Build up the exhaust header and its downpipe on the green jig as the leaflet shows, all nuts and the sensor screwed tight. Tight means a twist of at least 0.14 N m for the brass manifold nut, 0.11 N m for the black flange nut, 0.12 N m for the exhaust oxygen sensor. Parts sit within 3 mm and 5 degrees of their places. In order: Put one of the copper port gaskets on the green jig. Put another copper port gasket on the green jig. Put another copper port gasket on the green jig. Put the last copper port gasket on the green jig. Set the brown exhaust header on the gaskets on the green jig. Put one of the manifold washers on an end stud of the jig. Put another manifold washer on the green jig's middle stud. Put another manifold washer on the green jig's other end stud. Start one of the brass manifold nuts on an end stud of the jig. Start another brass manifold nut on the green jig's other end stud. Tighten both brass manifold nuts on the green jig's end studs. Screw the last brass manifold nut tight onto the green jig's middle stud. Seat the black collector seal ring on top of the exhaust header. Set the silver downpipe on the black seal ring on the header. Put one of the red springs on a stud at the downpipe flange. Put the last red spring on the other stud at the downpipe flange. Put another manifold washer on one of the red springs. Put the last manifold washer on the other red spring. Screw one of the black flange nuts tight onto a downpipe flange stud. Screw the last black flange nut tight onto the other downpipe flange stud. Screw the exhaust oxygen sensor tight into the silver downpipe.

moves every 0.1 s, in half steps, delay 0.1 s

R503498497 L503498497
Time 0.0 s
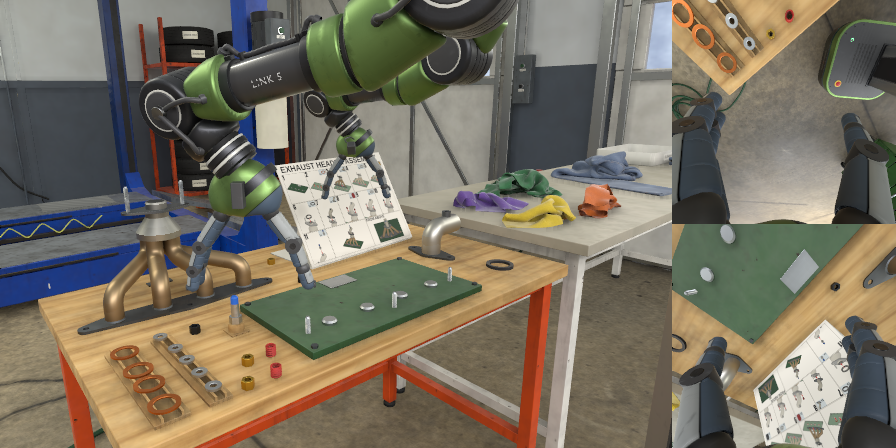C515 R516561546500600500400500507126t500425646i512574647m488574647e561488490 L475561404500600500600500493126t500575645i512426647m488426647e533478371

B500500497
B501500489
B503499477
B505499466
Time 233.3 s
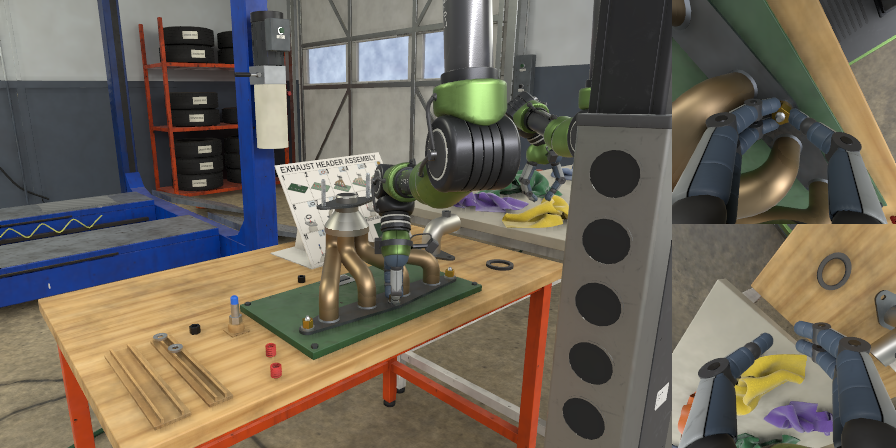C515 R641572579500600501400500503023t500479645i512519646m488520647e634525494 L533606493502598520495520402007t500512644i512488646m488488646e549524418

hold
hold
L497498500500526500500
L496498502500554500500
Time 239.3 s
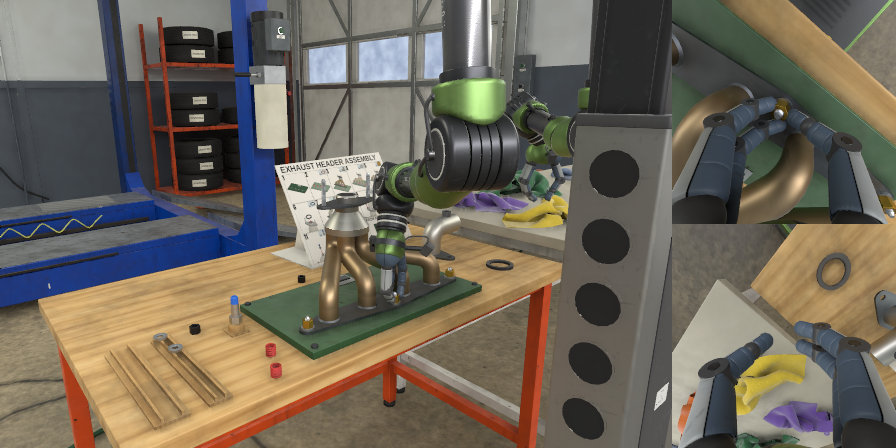C515 R641572579500600501400500503023t500479645i512519646m488520647e633525494 L532606493507598519464520409004t500511643i512484647m488496643e549523417

R488510493t500487500i500514500m500513500 Lt500493497i500508497m500502499
R471524485500502500500t500479500i500521500m500521500 L507498501501502498500t500501500i500499500m500499500
R447546474499506502500t500475500i500526500m500526500 Lt500502500i500498500m500497500
R426566462499508502500t500480500i500520500m500520500 L506496499t500503500i500497500m500496500
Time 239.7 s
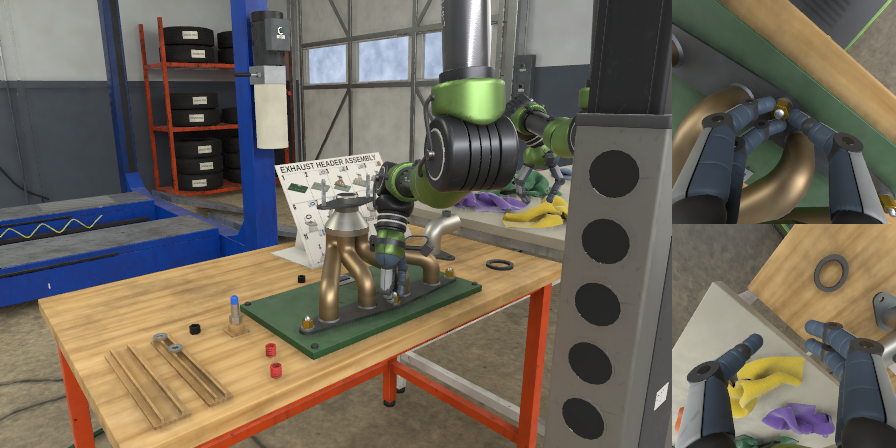C515 R638574577501600501400501504054t500464645i512535646m488535647e634525493 L532605493507598519463520409007t500513644i512482647m488496643e549524417

R412586454500508503500 L507482498t500503500i500496500m500494501
R406598452500508503500 L505464494500504500500t500514501i500489500m500477503
R409606451500508503500 L493446477498516499500t500526501i500482500m500466503
R415606453499508504500 L476436459497532500500t500530501i500477499m500456500
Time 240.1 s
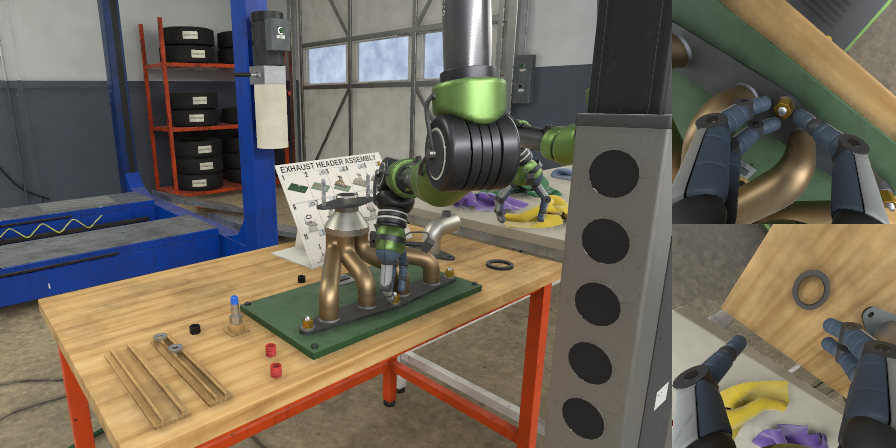C515 R625587571500600501400500508085t500448645i512550646m488550647e637525491 L533602493508598519462520410026t500522644i512475647m488484645e549523416

R430594463 L450424438494552501500t500528501i500474499m500466500
R447576471499506502500 L426414422493570505500t500522500i500477499m500476500
R466548481 L406408416490582510500t500513500m500489501
L390408416489586517500
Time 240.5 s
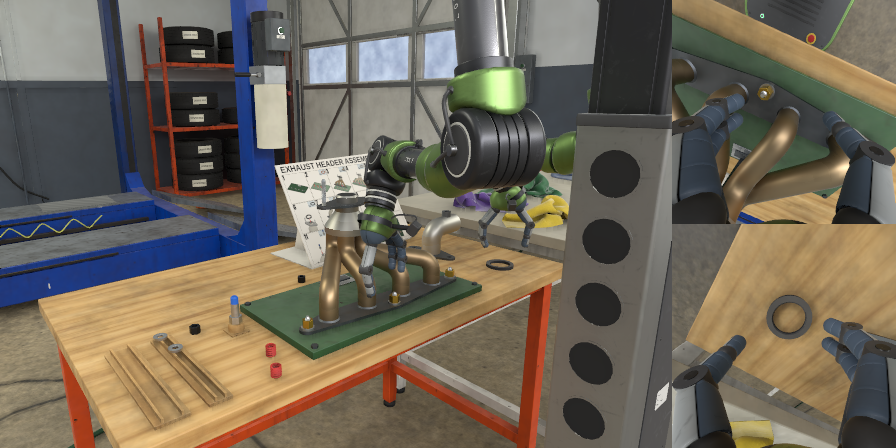C515 R614601566500600500401500511085t500448645i512550646m488550647e638525494 L525591484512598514439519423093t500556646i512446647m488444646e553521409

R494508495500500503500 L381412419487584523500
L377418424487576526500i500499500
L388430435487560523500
L407444447491542518500
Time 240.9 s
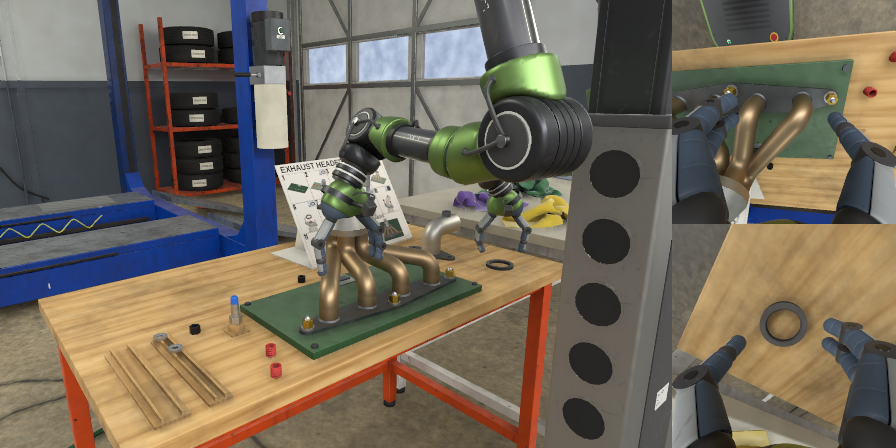C515 R613603565499600500401499512085t500448645i512550646m488550647e638525495 L507578472507600505411508456100t500559646i512442646m488442647e565518405

L439462465493524512500
R500500500 L466480481497512508500
hold
hold
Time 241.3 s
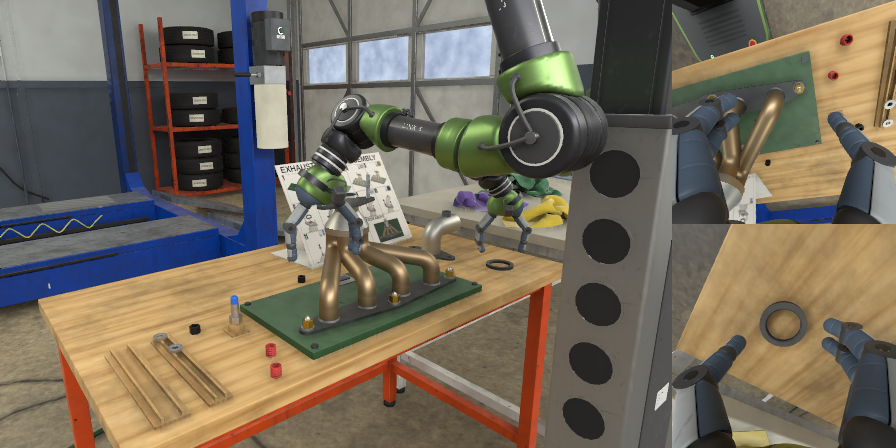C515 R613603565499600500401499512085t500448645i512550646m488550647e638525495 L498572466501600501405501468100t500559646i512442646m488442647e572517408

hold
L501500498
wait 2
R500500500
R499500502 L503500500
hold
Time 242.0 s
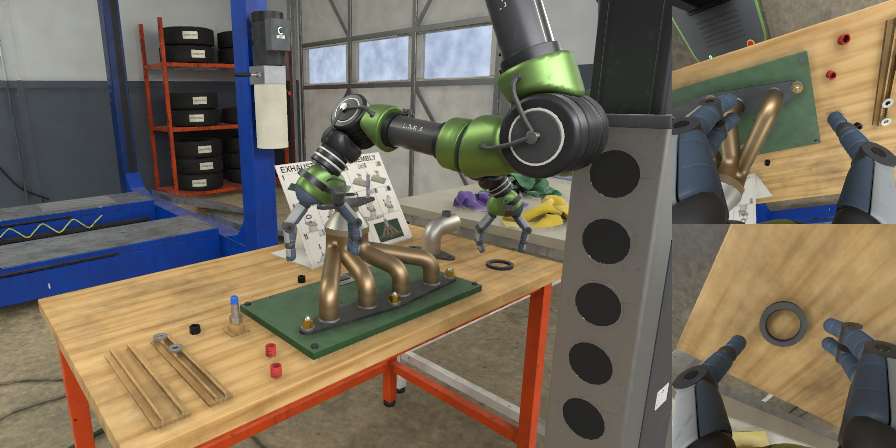C515 R613603565499600500401499512085t500448645i512550646m488550647e638525495 L497572466500600500405500469100t500559646i512442646m488442647e572517408

hold
hold
hold
R502516501t500505500i500495500m500495500
R503532502
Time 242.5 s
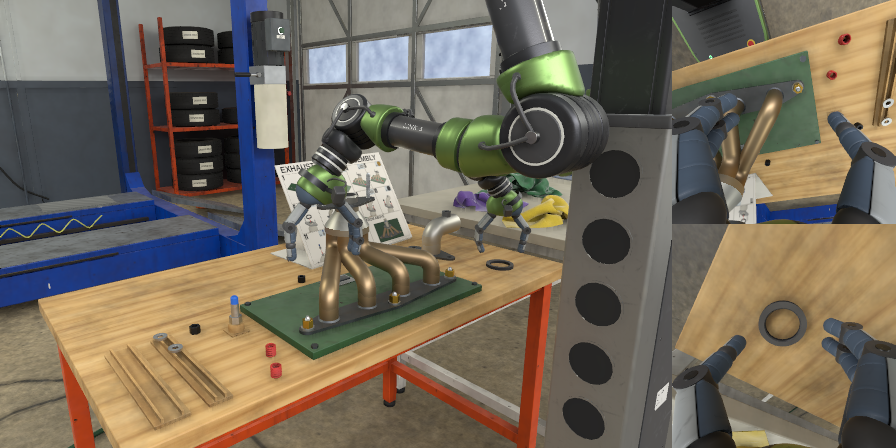C515 R612603565499600500401499512085t500448645i512550646m488550647e638525495 L498572466500600500405500469100t500559646i512442646m488442647e572517408

R505544504t500505500i500494500
R503544502t500505500i500495500m500495500
R502536501t500505500i500495500m500495500
R502526501t500505500i500495500m500495500
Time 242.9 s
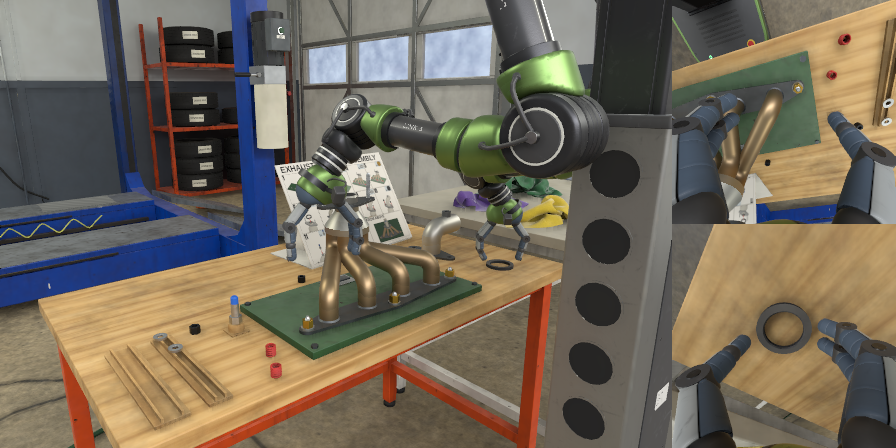C515 R613609566499600500401499512073t500454645i512544646m488544647e637525497 L498572466500600500405500469100t500559646i512442646m488442647e572517408

Rt500505500i500495500m500495500
Rt500505500i500495500m500495500
R501502498t500505500i500495500m500495500
Rt500505500i500495500m500495500
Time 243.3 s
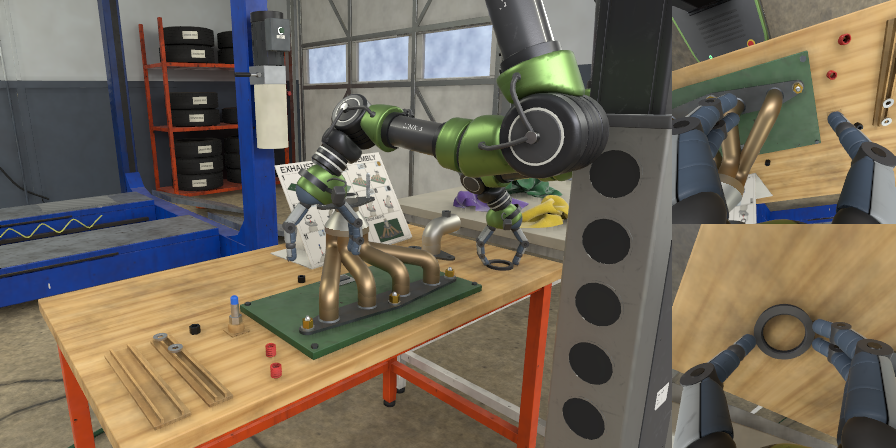C515 R613612566499600500401499512061t500460645i512538646m488539647e636525498 L498572466500600500405500469100t500559646i512442646m488442647e572517408

Rt500501500i500495500m500495500
Rt500502500i500498500m500498500
Rt500506499i500497500m500496499
Rm500497499
Rt500507499i500496499m500496499
R501500498t500506500i500495500m500495500
R501492498t500506500i500494500m500494500
R501484498t500506499i500494499
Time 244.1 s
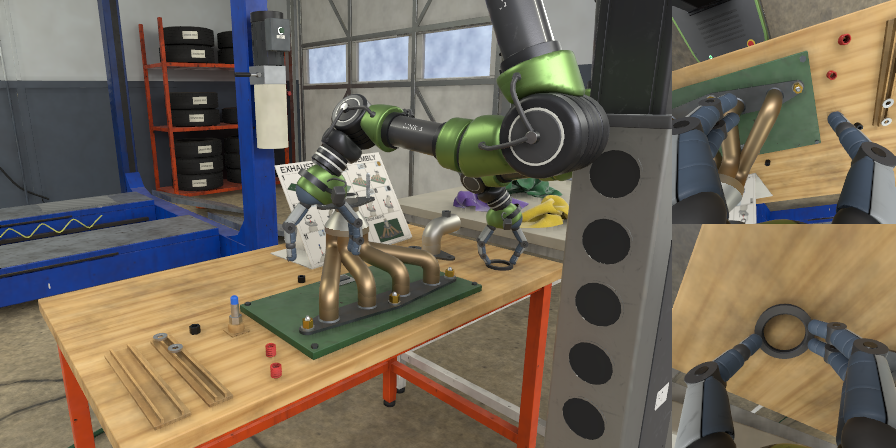C515 R613612566499600500401499512050t500467645i512534646m488534646e636525498 L498572466500600500405500469100t500559646i512442646m488442647e572517408

R501472498t500506499i500494499m500494499
R500464500t500507499i500493499m500493499
R500468500t500508499
Rt500509498i500492499m500492499
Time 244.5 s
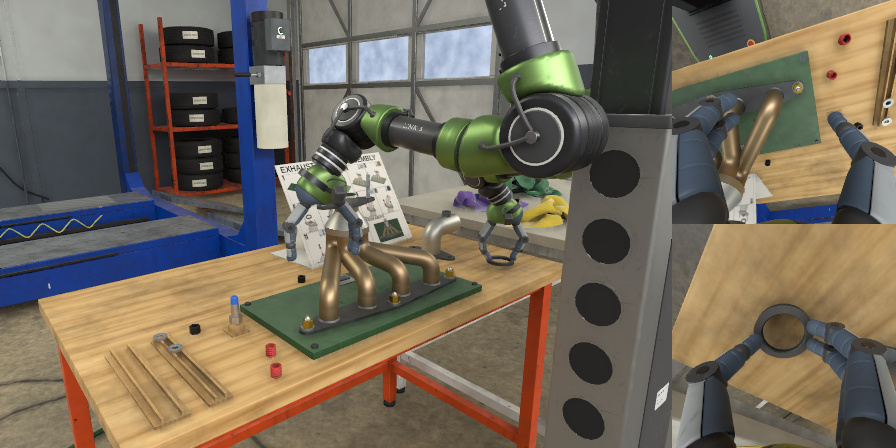C515 R613608566499600500401499512048t500467645i512533646m488533647e637525497 L498572466500600500405500469100t500559646i512442646m488442647e572517408

Rt500510497m500492498
hold
hold
hold
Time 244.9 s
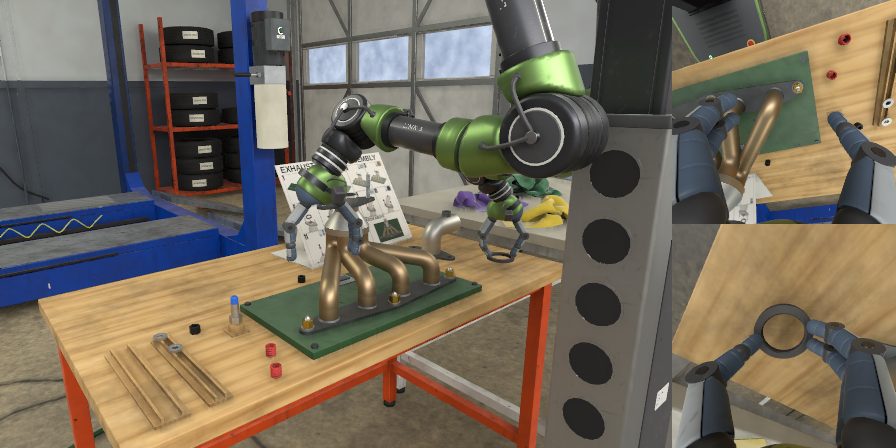C515 R613606566499600500401499512048t500467645i512533647m488533647e637525496 L498572466500600500405500469100t500559646i512442646m488442647e572517408

R489478494500492500500
R476456486500478500500
R449426480502454501500
R425408479500430500500
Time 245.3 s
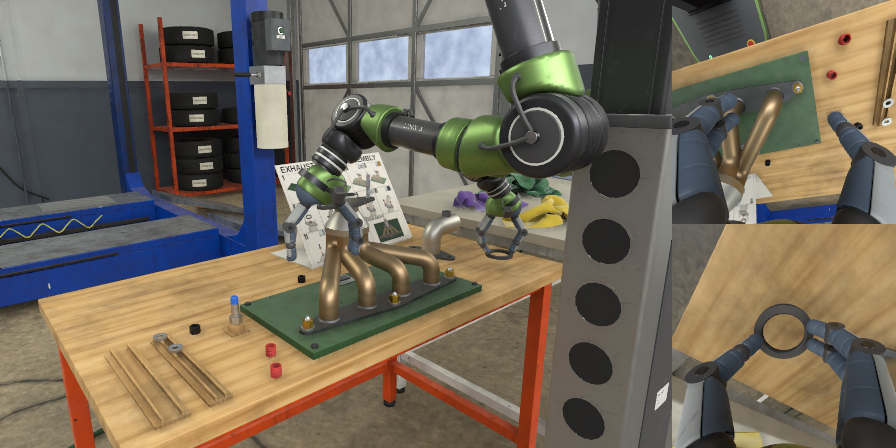C515 R611602565499600500400499506048t500467644i512533647m488533647e638525496 L498572466500600500405500469100t500559646i512442646m488442647e572517408

R406392487501410498500
R397382495504398495500
R392380499505394494500
R386380499507394495500
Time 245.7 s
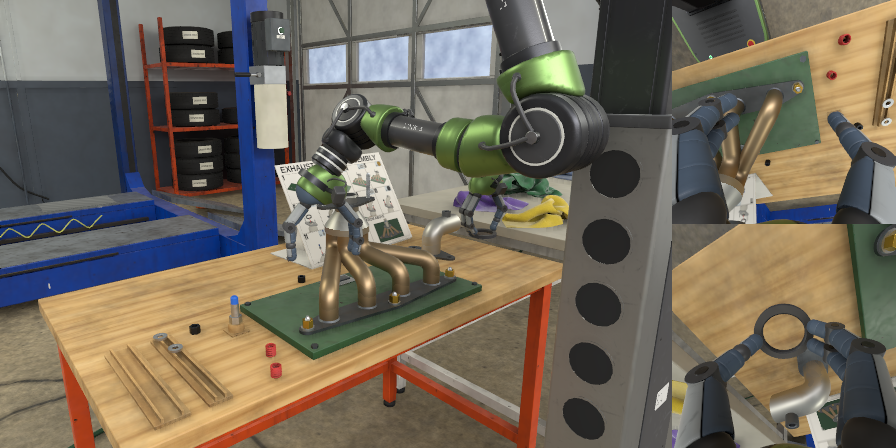C515 R597586563500600501408500460048t500468644i512533647m488533646e642525495 L498572466500600500405500469100t500559646i512442646m488442647e572517408

R378386491507398495500
R371392480505402497500
R363402464504408498500
R357412452503414500500
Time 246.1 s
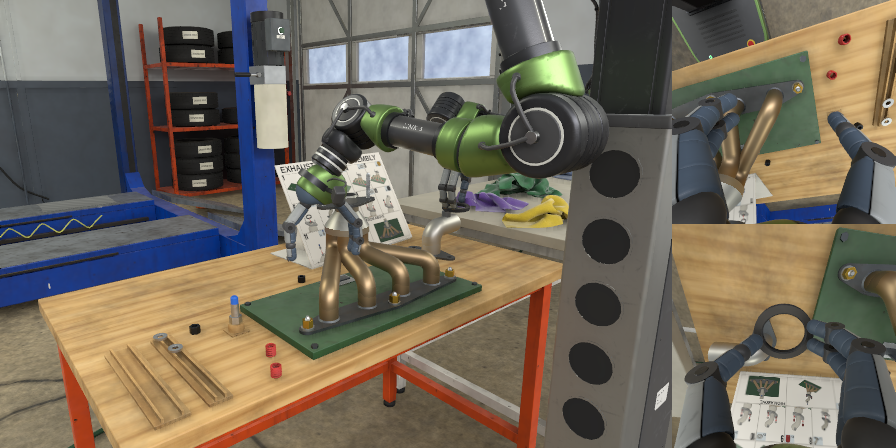C515 R578569562502600505442505418048t500468644i512533647m488533646e641525500 L498572466500600500405500469100t500559646i512442646m488442647e572517408

R352424440500420500500
R351432431499426502500
R348440421497430500500
R349446414494436501500
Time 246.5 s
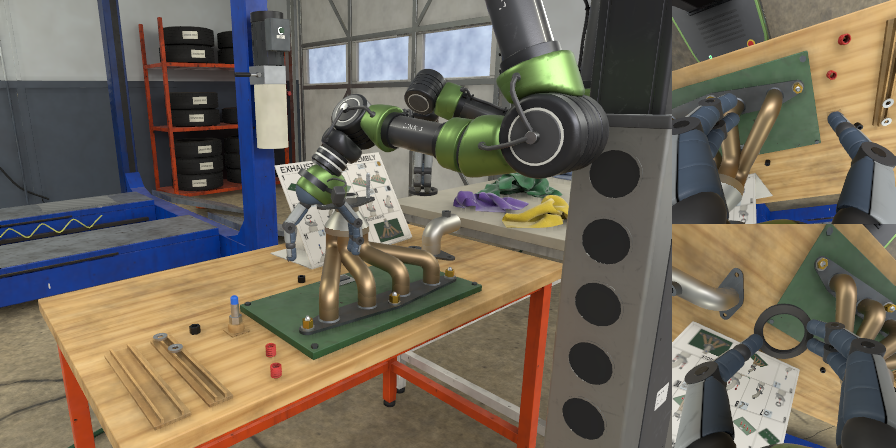C515 R555557553500600506482506402048t500468644i512533647m488533646e632526505 L497572466500600500405500469100t500559646i512442646m488442647e572517408

R351454408493440499500
R352458404493444499500
R353464402494446498500
R357468403494450498500
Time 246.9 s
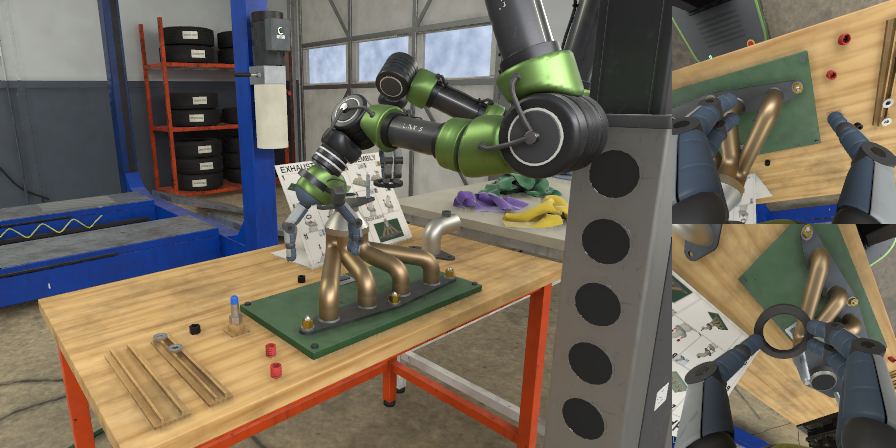C515 R532550539500600503514503401048t500468644i512533647m488533646e617524508 L497572466500600500405500469100t500559646i512442646m488442647e572517408

R374474411494458498500t500511499i500490498m500491499
R397480424493466499500t500507500i500492499m500493500
R433488450t500497503i500499501m500500502
R465492473t500499503i500498502m500498502
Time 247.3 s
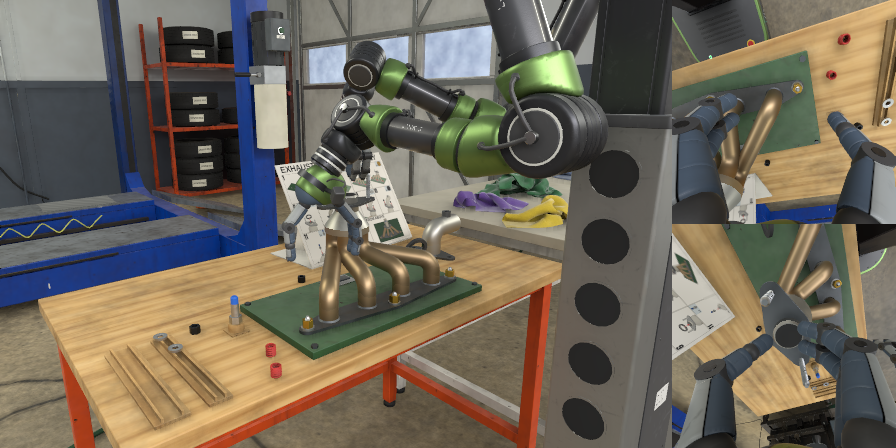C515 R514546527501600501534500406027t500479643i512523645m488523645e600520507 L497572466500600500405500469100t500559646i512442646m488442647e572517408

R489496489499496502500t500500502i500498501m500498501 L503498500
Rt500504500i500496500m500495500
Rt500505500i500495500m500495500
Rt500505500i500495500m500495500
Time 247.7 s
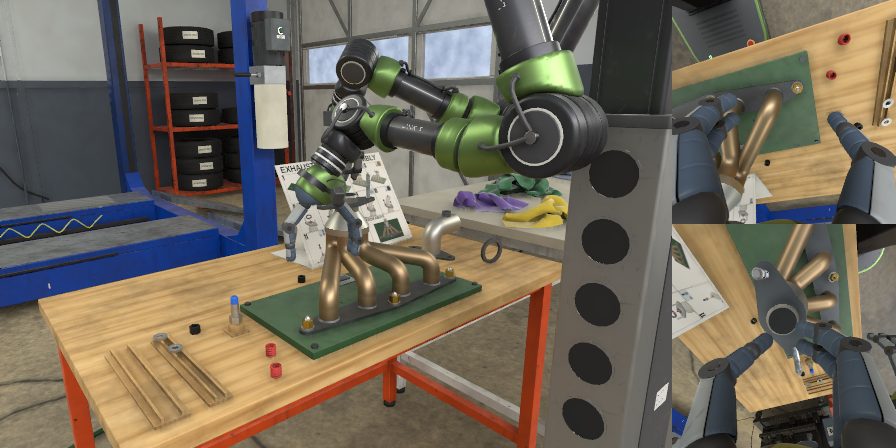C515 R509545524501600499539499408023t500480645i512520646m488520646e597519506 L497572466500600500405500469100t500559646i512442646m488442647e572517408

Rt500504500i500496500m500495500
Rt500505500i500495500m500495500
Rt500505500i500495500m500495500
Rt500504500i500495500m500495500
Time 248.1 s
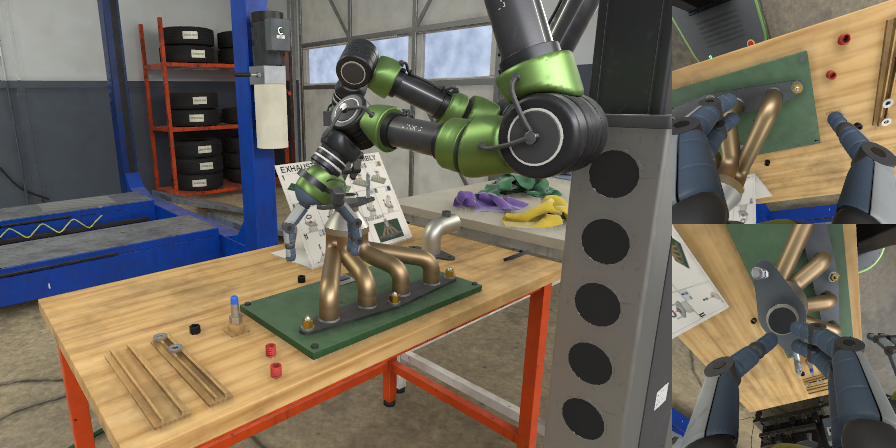C515 R509545524501600499539499408014t500484645i512516646m488515647e597519506 L497572466500600500405501469100t500559646i512442646m488442647e572517408

Rt500505500i500495500m500495500
Rt500505500i500495500m500495500
Rt500505500i500495500m500495500
Rt500505500i500495500m500495500
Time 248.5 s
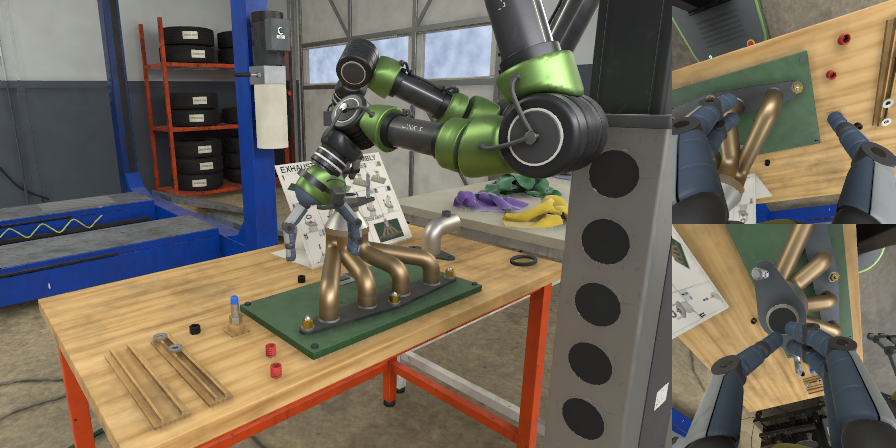C515 R509545524501600499539499408001t500491645i512509647m488509647e597519506 L497572466500600500405501469100t500559646i512442646m488442647e572517408

Rt500502499i500498499m500498499
Rt500506497i500495498m500495498
Rt500510495i500492496m500491496
Rt500511495i500491496
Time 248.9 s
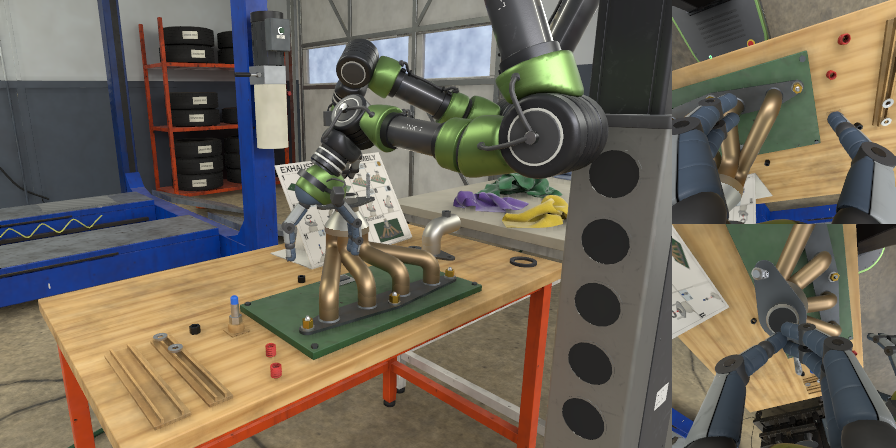C515 R509545524501600499539499408000t500495644i512505646m488505646e597519506 L497572466500600500405501469100t500559646i512442646m488442647e572517408

R509488502500502500500t500504498i500497499m500497499
R517470508500504500500t500483503i500517503m500517503
R541462519500512500500t500460503i500535503m500538502
R574468538500522500500t500455502i500539502m500542501
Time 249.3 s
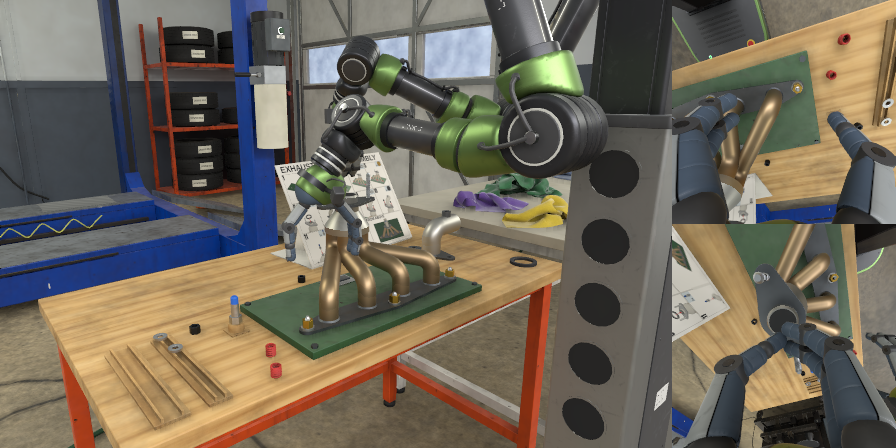C515 R510543524501600499538499407004t500489645i512511647m488511647e597519506 L497572466500600500405501469100t500559646i512442646m488442647e572517408

R609488555498534499500t500466499i500530499m500532499
R633512567498546499500i500520498m500518498
R645532571498554499500
R650548572500558500500
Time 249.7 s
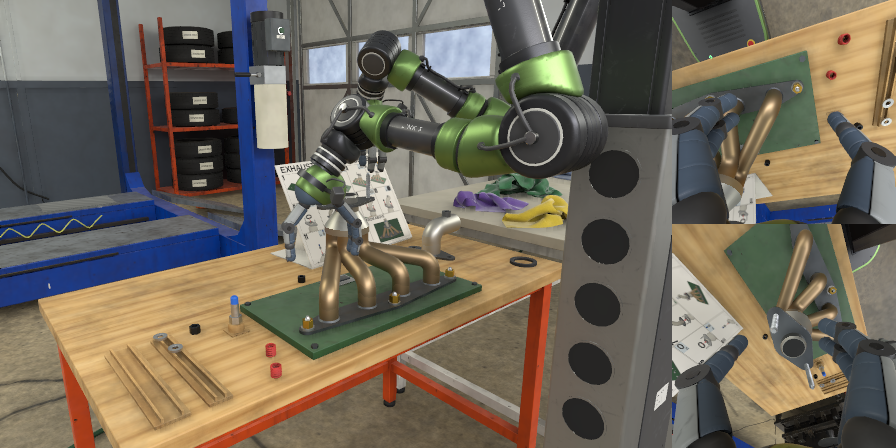C515 R523541531501600499524498403079t500450646i512545648m488547648e605522508 L497572466501600500405501469100t500559646i512442646m488442647e572517408

R649558569500564500500
R647566565500568500500
R647570559500572500500
R645574555500576500500
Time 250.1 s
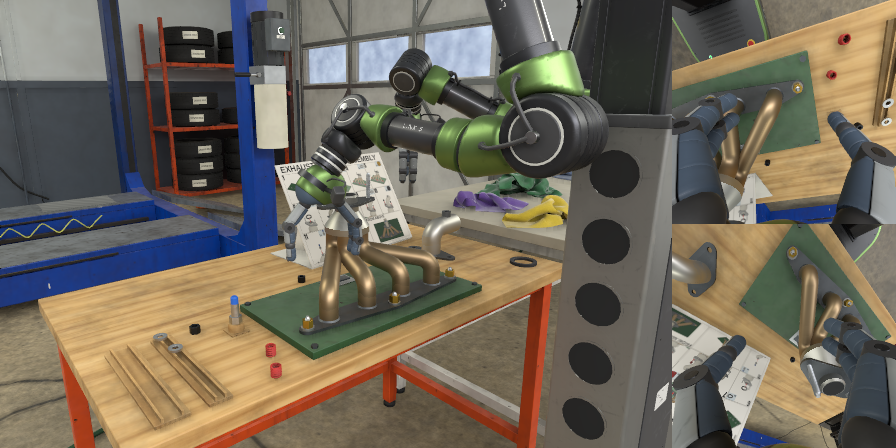C515 R548551543499600497487497401086t500448646i512551647m488551647e622525508 L497572466500600500405501469100t500559646i512442646m488442647e572517408

R643578551501580498500
R641580547503586500500
R638582545503588500500
R638582542503590500500
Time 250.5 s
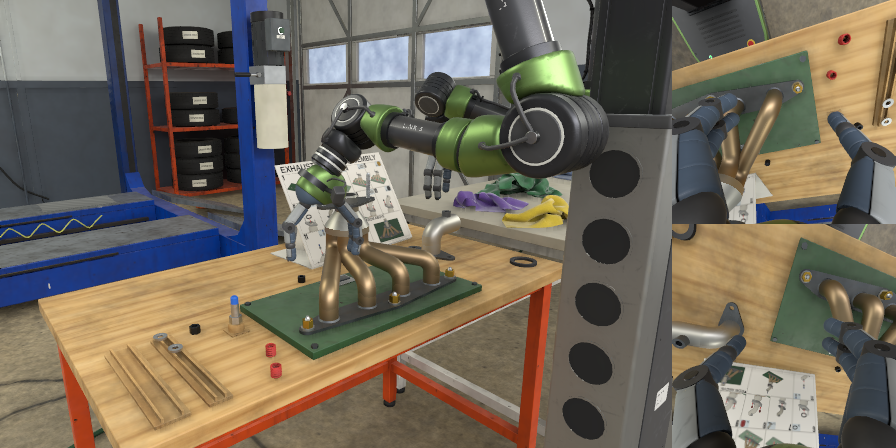C515 R570563551498600498446497416086t500448646i512551647m488551647e637526503 L497572466500600500405500469100t500559646i512442646m488442647e572517408

R637582539503592500500
R638584537503592500500
R638584535501592498500
R639586533502590497500
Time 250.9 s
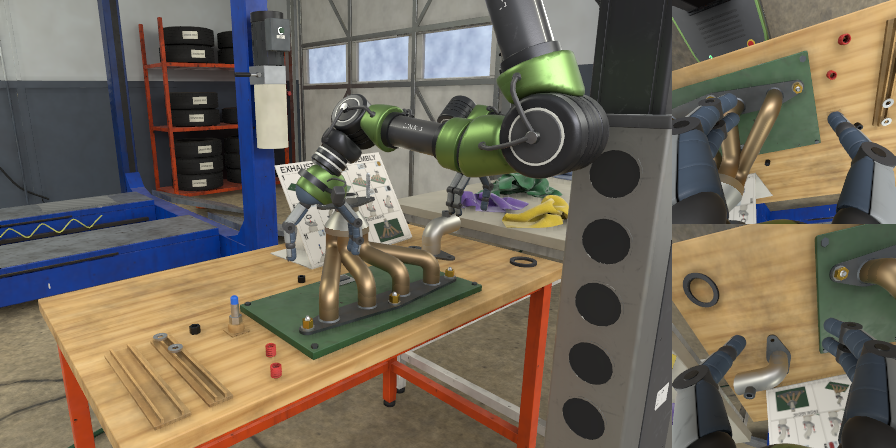C515 R591576558497600500413497451086t500448646i512551647m488551647e644525496 L497572466500600500405500469100t500559646i512442646m488442647e572517408

R639586533502588497500
R641586534501584496500
R640584536500582497500
R638582535498576499500
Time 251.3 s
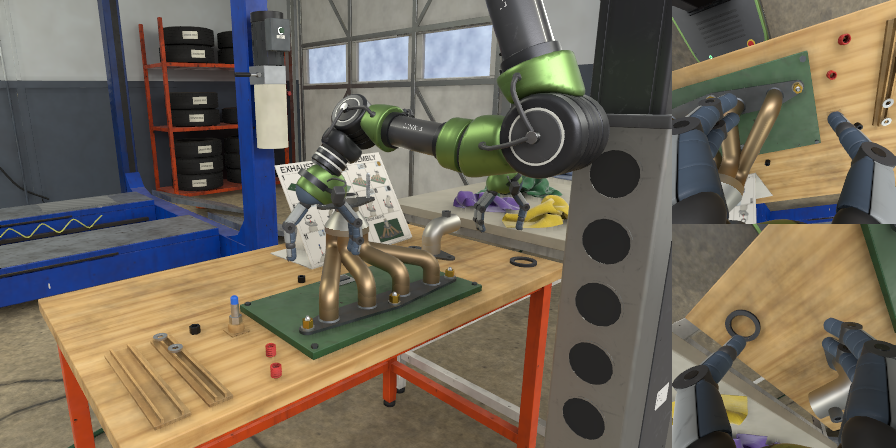C515 R613589563498600501400498496086t500448646i512551647m488551647e643524490 L497572466500600500405500469100t500559646i512442646m488442647e572517408

R628574532498568499500
R609564527498554499500
R579546519500538497500
R546526513500522497500
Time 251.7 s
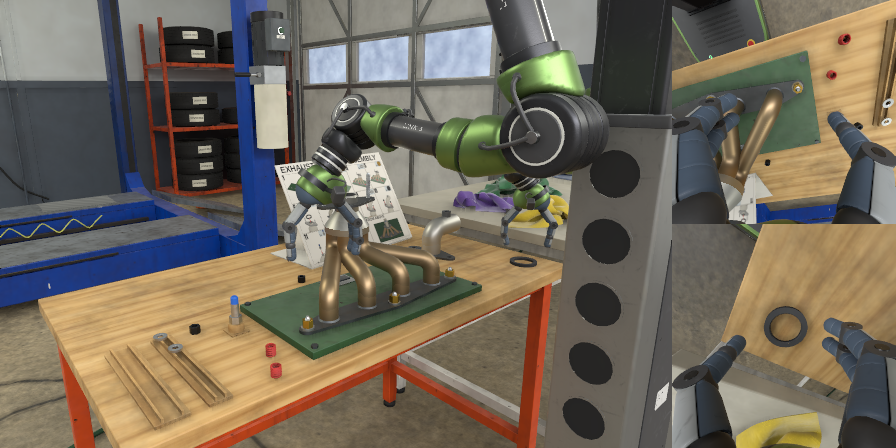C515 R630600568498600500404498528086t500448646i512551647m488551647e636525491 L497572466500600500405500469100t500559646i512442646m488442647e572517408

hold
R508502503
hold
hold
hold
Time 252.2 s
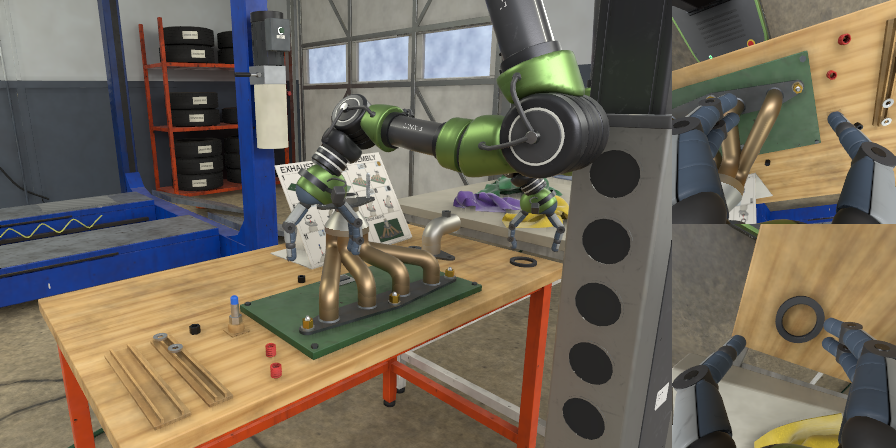C515 R636603569499600500407499537086t500448646i512551647m488551647e634525493 L497572466500600500405500469100t500559646i512442646m488442647e572517408

R479498507
R462496513502498501500
R460496512
R474496507
hold
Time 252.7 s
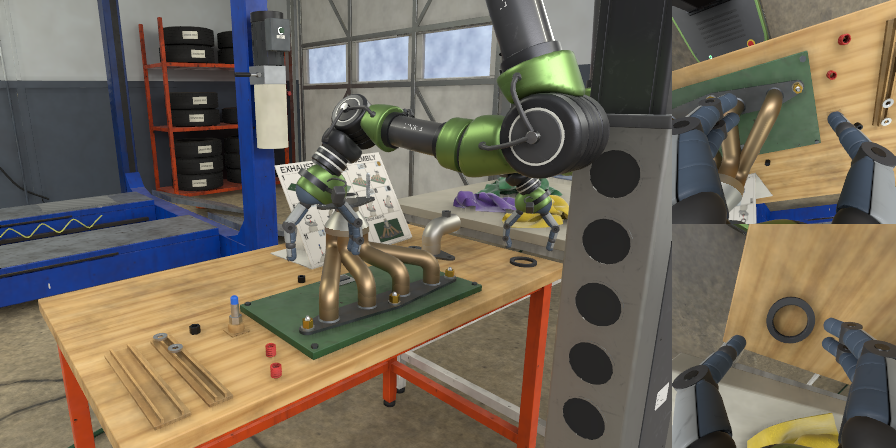C515 R632603571499600501407499537086t500448646i512551647m488551647e634525495 L498572466500600500405500469100t500559646i512442646m488442647e572517408

hold
hold
hold
R500518500t500505500i500496500m500495500
R499534502499502502500
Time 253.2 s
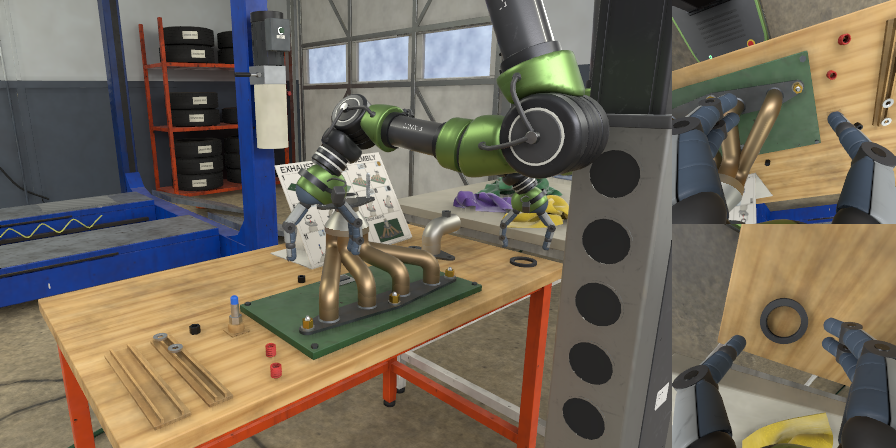C515 R631602571499600501407499537086t500448646i512551647m488551647e634525496 L498572466500600500405500469100t500559646i512442646m488442647e572517408

R499544502t500505500i500496500
R500544500t500505500i500495500m500495500
R500536497t500505500i500495500m500495500
R500526497t500505500i500495500m500495500
